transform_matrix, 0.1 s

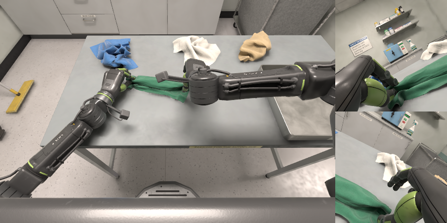R 500 -67 888, 33 11 -94, 93 -18 31, 60, tips 15 9 125, 24 84 125, 6 84 126, -10 40 66, -22 39 59. L 550 149 842, 71 -32 -63, -63 12 -77, 0, tips 15 -38 125, 26 -48 125, 7 -49 125, -10 -43 56, -22 -42 51. Base. Head 0 58. Camera 91 0 1327, 53 0 -85, 0 -100 0
right matrix: 0.137 0.932 0.335 0.500 0.977 -0.183 0.109 -0.067 0.163 0.312 -0.936 0.888; gripper: 0.060; thumb: 0.015 0.009 0.125; index: 0.024 0.084 0.125; middle: 0.006 0.084 0.126; ring: -0.010 0.040 0.066; little: -0.022 0.039 0.059
left matrix: -0.318 -0.631 0.708 0.550 -0.941 0.115 -0.320 0.149 0.120 -0.768 -0.630 0.842; gripper: 0.000; thumb: 0.015 -0.038 0.125; index: 0.026 -0.048 0.125; middle: 0.007 -0.049 0.125; ring: -0.010 -0.043 0.056; little: -0.022 -0.042 0.051
base: 0.000 0.000 0.000
head: -0.002 1.013

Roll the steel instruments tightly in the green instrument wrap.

right matrix: 0.162 0.968 0.192 0.502 0.973 -0.189 0.134 -0.066 0.166 0.165 -0.972 0.890; thumb: 0.015 0.008 0.125; index: 0.024 0.083 0.125; middle: 0.006 0.084 0.125; little: -0.021 0.039 0.059
left matrix: -0.318 -0.630 0.708 0.550 -0.941 0.115 -0.320 0.149 0.120 -0.768 -0.629 0.842; thumb: 0.020 -0.075 0.106; index: 0.018 -0.032 0.117; middle: 0.004 -0.033 0.115; little: -0.021 -0.041 0.052
